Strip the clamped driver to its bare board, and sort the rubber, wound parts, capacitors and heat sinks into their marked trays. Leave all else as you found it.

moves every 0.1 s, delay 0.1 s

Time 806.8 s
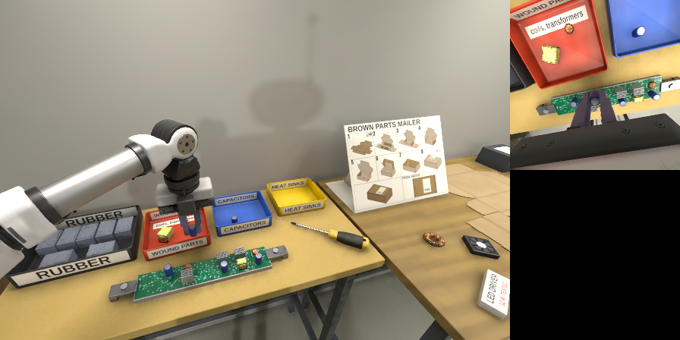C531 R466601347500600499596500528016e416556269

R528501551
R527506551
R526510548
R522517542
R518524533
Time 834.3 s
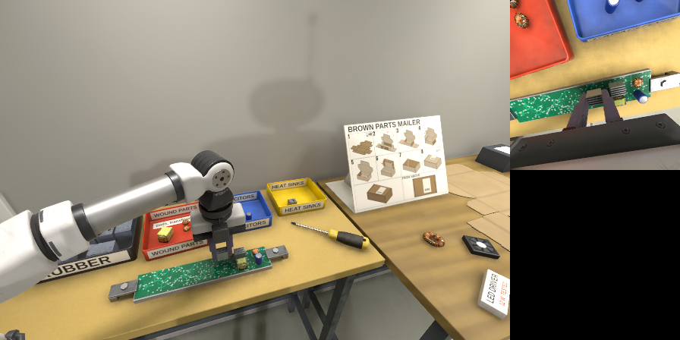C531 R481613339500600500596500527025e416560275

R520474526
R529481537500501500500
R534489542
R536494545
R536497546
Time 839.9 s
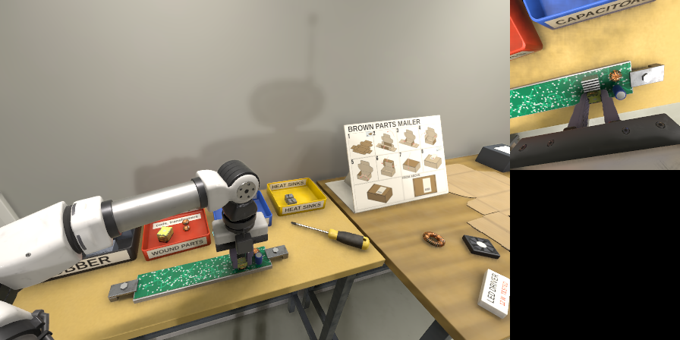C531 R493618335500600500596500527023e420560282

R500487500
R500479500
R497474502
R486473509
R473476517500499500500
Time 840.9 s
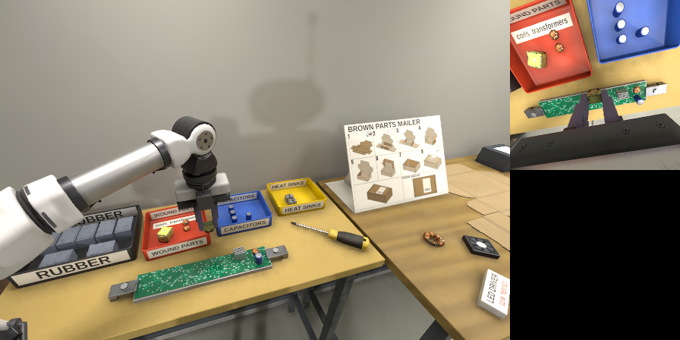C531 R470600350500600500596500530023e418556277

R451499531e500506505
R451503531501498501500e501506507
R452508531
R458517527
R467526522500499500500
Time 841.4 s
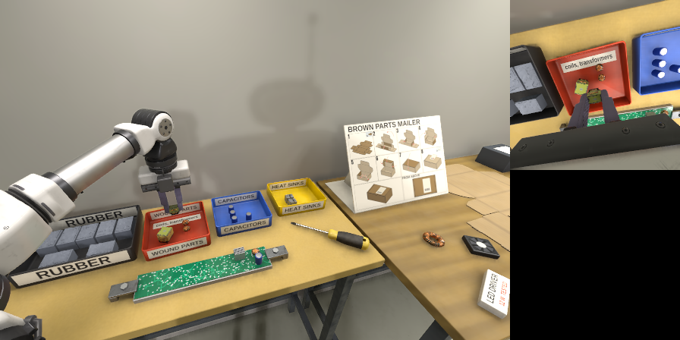C531 R444602366500600500595500532023e419560280

R482534513
R494539505
R500533501501500501500
R500523500501500501510
R500511500
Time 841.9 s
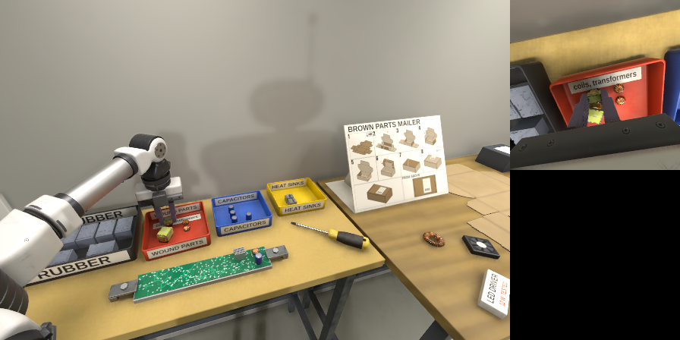C531 R438619370500600500594500533023e417569282

hold
R501500500
hold
hold
hold
R500484500
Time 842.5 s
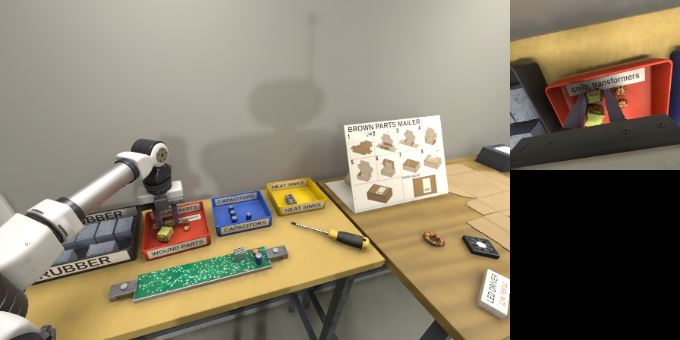C531 R438620370500600500594500533033e417570282

R502469499
R512466493
R524474487
R535482481499501499500
R543487478499502499500
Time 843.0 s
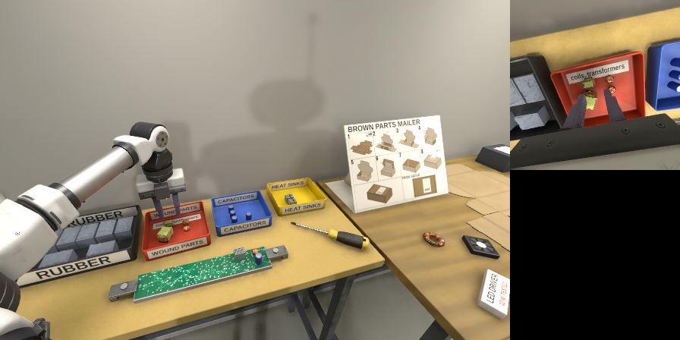C531 R443608367500600500594500533033e418564281

R548492475500502500500
R550496473500502500500
R551500472
R551503473499502499500
R550507474
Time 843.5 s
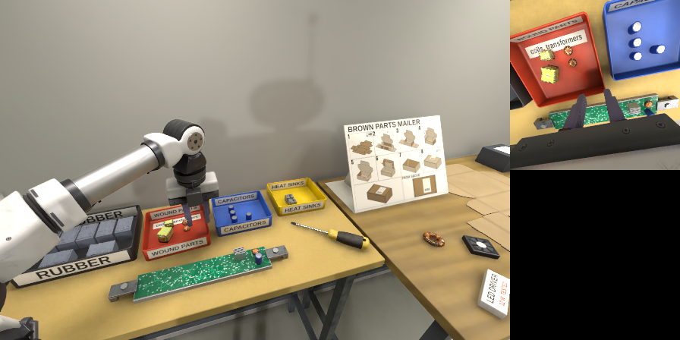C531 R468604354500600500595500530033e418559279

R547509476500502500500
R539512479
R530515483
R517519491e502503506
R506520497e500506503
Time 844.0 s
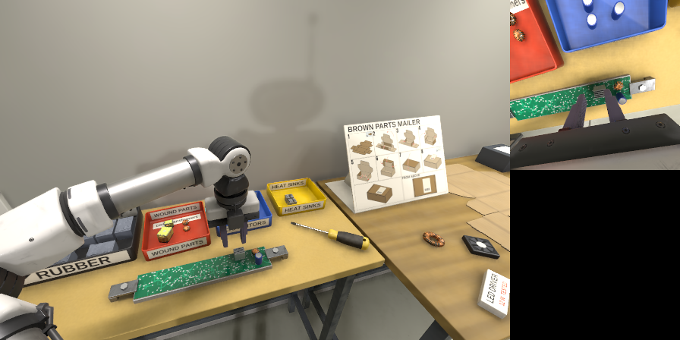C531 R490610342499600501596501528033e421558284

R501518500e498507501
R500514500
R500507500
hold
R500500500
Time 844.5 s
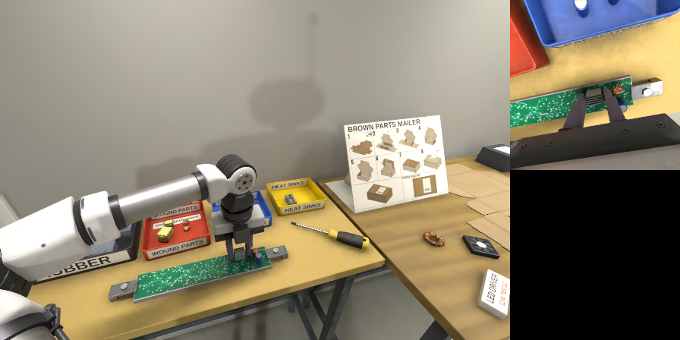C531 R491618341500600500596500528033e421561285

R500500500500500500481
hold
hold
hold
hold
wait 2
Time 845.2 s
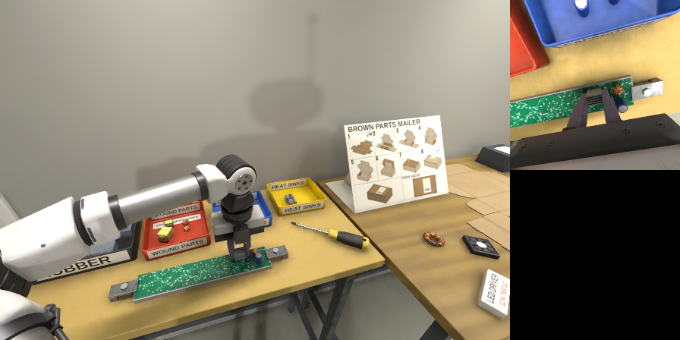C531 R491618341500600500596500528025e421561285

hold
R500494500
R500487500
R500476500
R501474502
R507475513
R514479525
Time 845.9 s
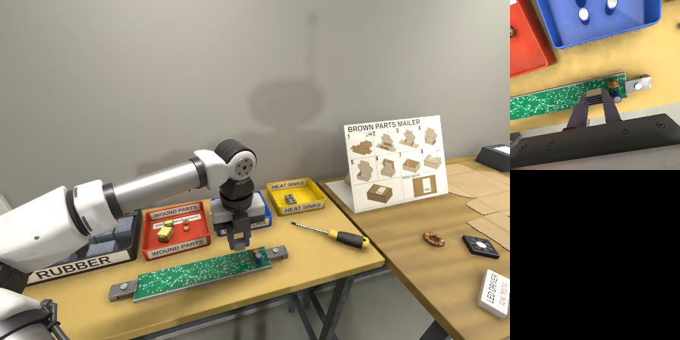C531 R492608342500600500596500528025e422557284

R521483537500501500500
R525486544
R528489548
R529493549
R529496550501501500500
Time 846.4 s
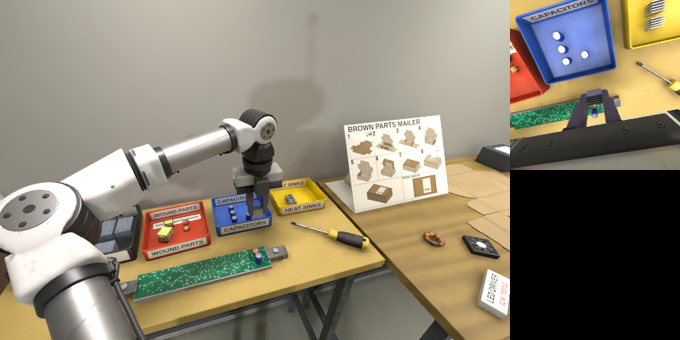C531 R504600364500600499596500527025e435554301

R528498551
R528500551
R529503551
R529507550501501500500
R527511548
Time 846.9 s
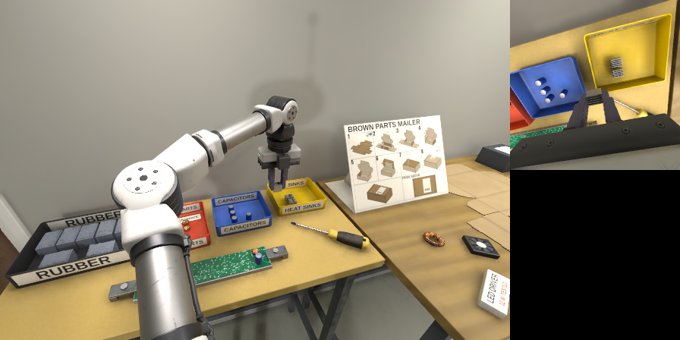C531 R519600390500600499597500526025e459556320

R522517541
R517524532
R510532519
R503538507
R499533501
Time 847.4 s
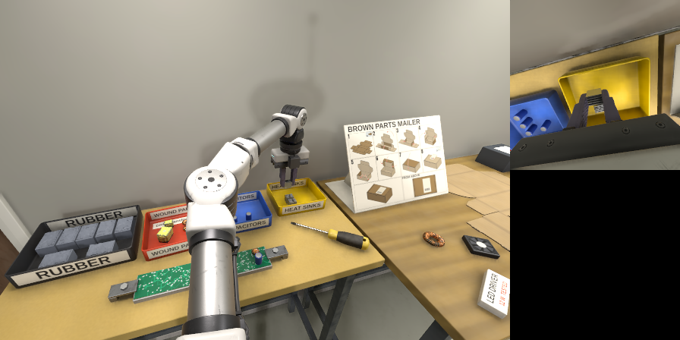C531 R528612407500600500597500525025e481564330

R499523500500500500510
R500512500
hold
hold
hold
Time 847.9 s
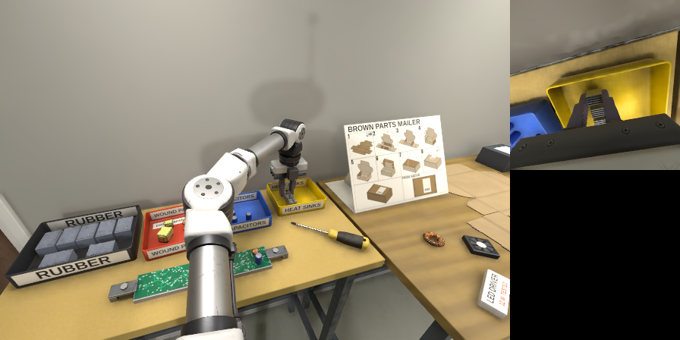C531 R528620407500600500597500525029e479569331

hold
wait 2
R500484500
R499469498500500500495
R496466487
R491475474
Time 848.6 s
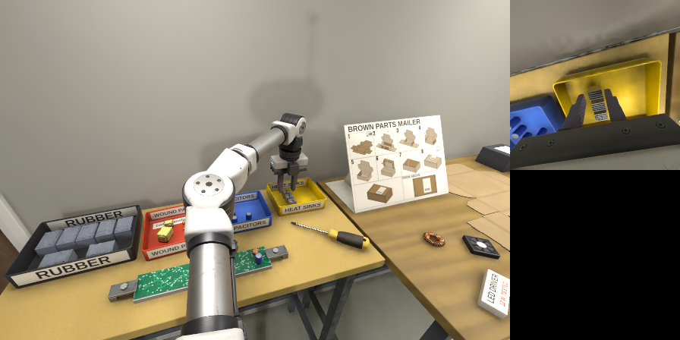C531 R528614406500600500597500525035e480566330

R486482463
R483487455
R481491449499499500500e453485475
R480495446
R480498445
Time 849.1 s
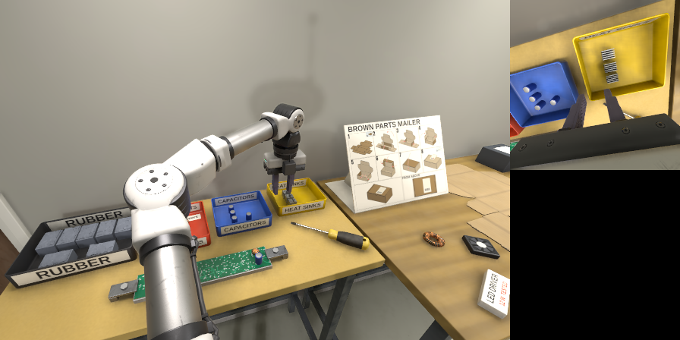C531 R521604387500600501597500525030e459557321

R480501445
R480503445499499499500
R480505445
R481507447
R483509451
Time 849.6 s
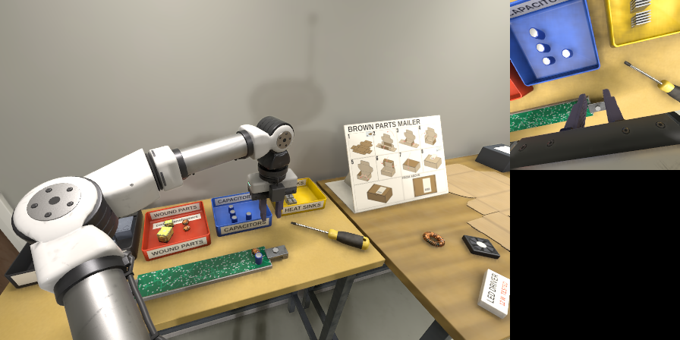C531 R510605358500600501596500527030e437554303

R485512458
R488515467
R493518481
R498521493
R500519499
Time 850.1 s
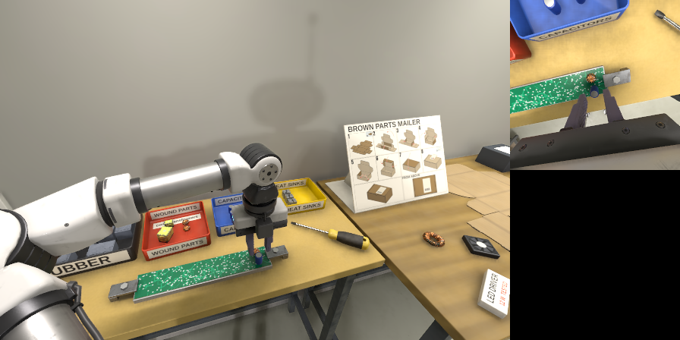C531 R503612338500600501596500527030e426557291

R500514500
R500507501
R500503500
hold
R500500500500499500470
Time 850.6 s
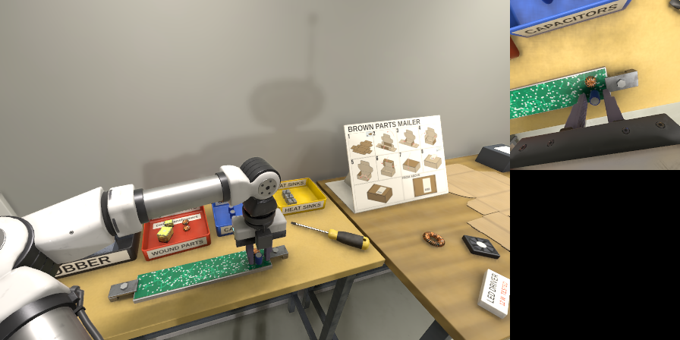C531 R503618338500600500596500527030e425559291

hold
hold
hold
hold
hold
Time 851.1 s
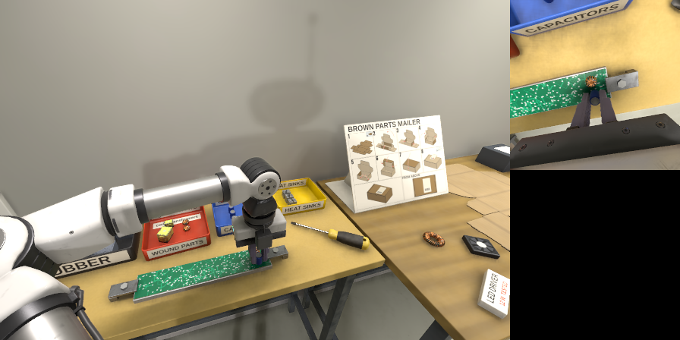C531 R503618338500600500596500527017e425559291

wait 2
R500494500
R500487500
R500476500
R500471502e504484497
R498475513
R495478526
